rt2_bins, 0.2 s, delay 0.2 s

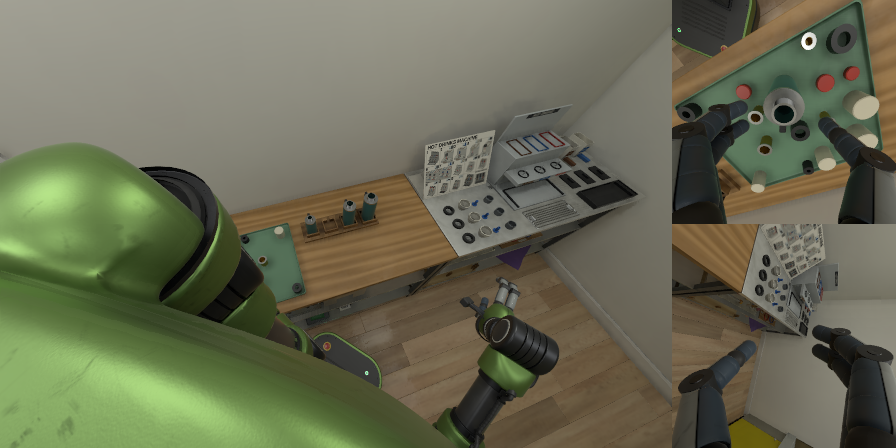R 459 -255 383, 89 -9 -45, 45 -4 89, 62, tips 0 -40 146, 12 39 147, -12 39 147. L 108 526 172, 0 0 -100, -29 96 0, 77, tips 0 48 145, 12 -47 146, -12 -46 146. Base. Head 31 58. Camera 91 35 1008, 46 27 -84, 51 -86 0

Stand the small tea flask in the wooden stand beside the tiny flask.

0 128 128 128 128 128 128 129 128 128 128 128 128 128 128 128 128 128 128 116 128 128 128 128 128 127 128 128 130 128 128 129 128 128 128 128 128 128
